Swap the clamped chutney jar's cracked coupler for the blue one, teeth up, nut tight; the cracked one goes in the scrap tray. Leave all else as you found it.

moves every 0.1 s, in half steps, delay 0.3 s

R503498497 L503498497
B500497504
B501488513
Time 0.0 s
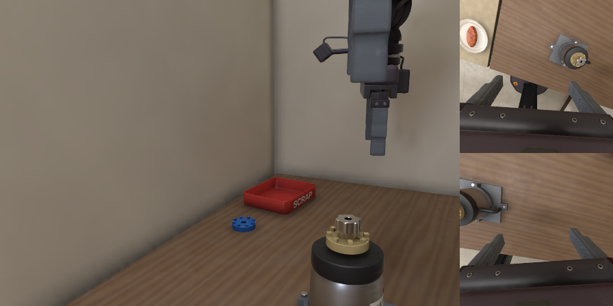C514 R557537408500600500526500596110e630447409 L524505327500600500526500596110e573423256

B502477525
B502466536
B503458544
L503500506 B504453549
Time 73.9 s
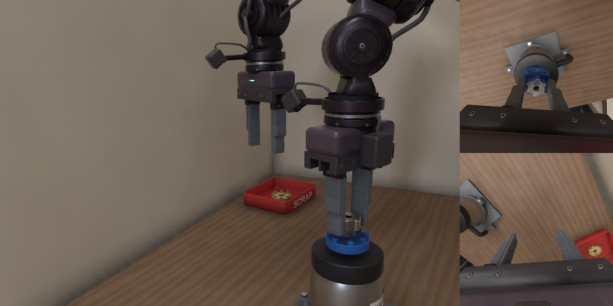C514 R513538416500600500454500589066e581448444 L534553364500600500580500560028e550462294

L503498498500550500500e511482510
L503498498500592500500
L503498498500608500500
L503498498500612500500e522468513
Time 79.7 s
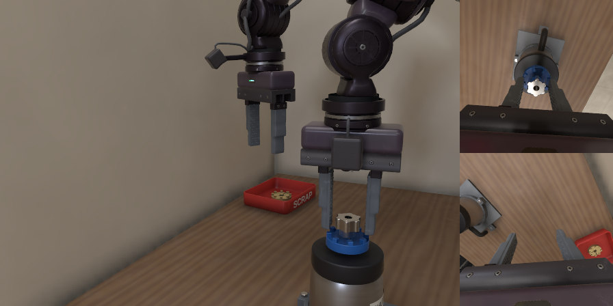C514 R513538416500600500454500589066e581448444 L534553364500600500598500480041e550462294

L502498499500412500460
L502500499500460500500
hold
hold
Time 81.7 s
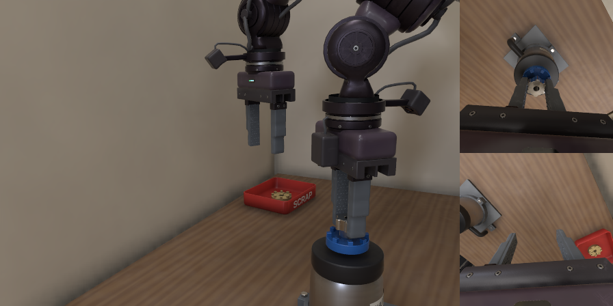C514 R513538416500600500454500589066e581448444 L534553364500600500498500400028e559450298

L502498499500612500500e500500504
L502498499500612500500e502500503
L502498499501612502500e499504503
L502498499501614502500e498504501
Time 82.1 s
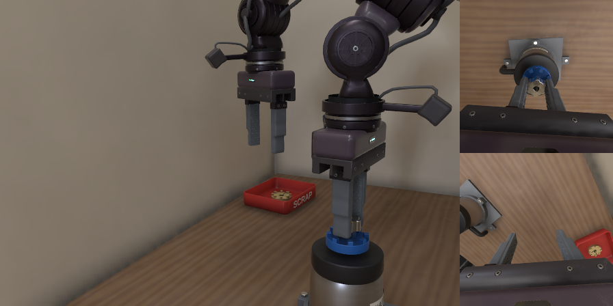C514 R513538416500600500454500589066e581448444 L534553364500600500422500437028e559450298

L502498499501614502500e497504502
L504498500501612502500e497504502
L504498500501612502500e500502504
L504498500501614502500e502500503
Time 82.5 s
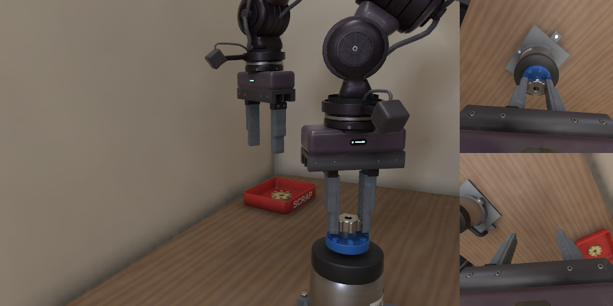C514 R513538416500600500454500589066e581448444 L534554364500600500402500520028e559450298

L504498500500614500500e499504503
L504498500500612500500e498502501
L504498500500586500500e498502501
L503498498500540500500
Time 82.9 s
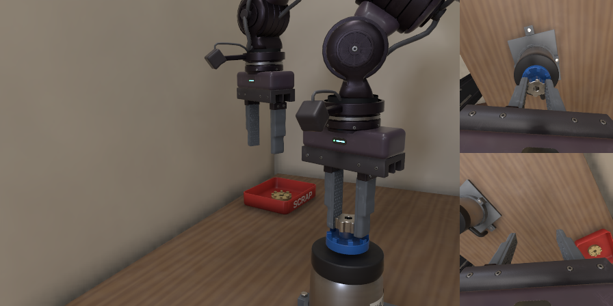C514 R513538416500600500454500589066e581448444 L534554364500600500452500588028e559450298

hold
hold
L503498498502500499513
hold
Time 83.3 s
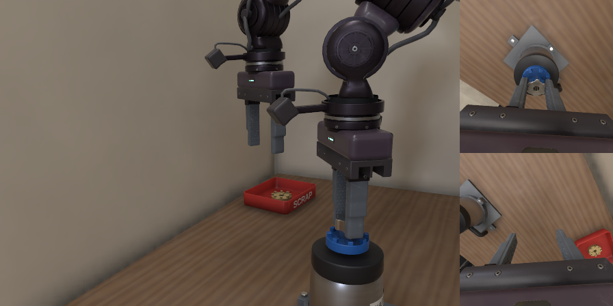C514 R513538416500600500454500589066e581448444 L534554364500600500489500599028e559450298

hold
hold
hold
L503498498
L503498498501492502500
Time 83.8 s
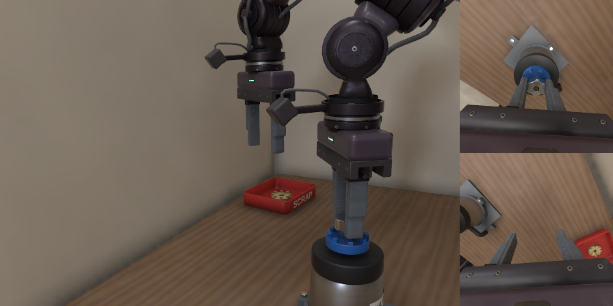C514 R513538416500600500454500589066e581448444 L534554364500600500489500599030e559450298

L502498499500454500500
L501498497500412500500
L501500497500394500500
L501500497500394500500
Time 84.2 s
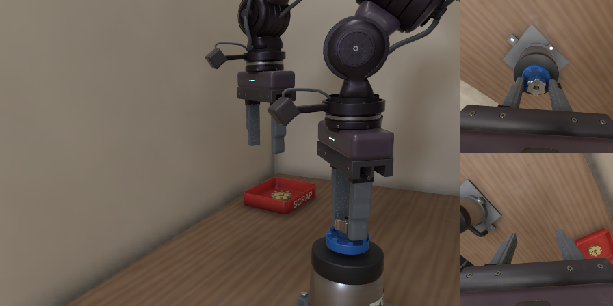C514 R513538416500600500454500589066e581448444 L534553364500600500482500598041e558451298

L503498498500392500500
L503498498500392500500
L502498499500392500500
L502498499500392500500e491520501
